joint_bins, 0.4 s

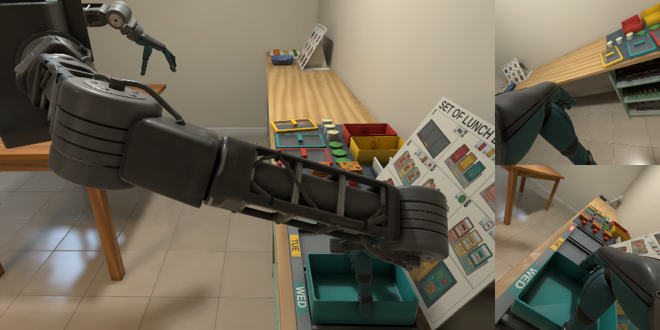R joints 37 91 -60 66 142 -73 -99, 392 -642 61, 1 5 -100, 51 86 4, 96, tips 14 -17 121, 21 107 124, 4 105 126, -13 104 122. L joints 63 112 -55 141 81 -58 39, 380 382 237, 0 0 -100, -100 0 0, 96, tips 15 12 123, 21 -106 124, 4 -106 125, -13 -107 122. Torso joints 321. Base. Camera 30 -948 495, 42 79 -44, 87 -49 -3

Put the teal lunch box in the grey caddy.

125 125 126 126 130 131 124 246 128 128 128 128 128 128 128 128 128 128 128 128 128 128 128 128 128 128 128 255 128 128 128 128 128 128 128 128 128 128 128 128 128 128 128 128
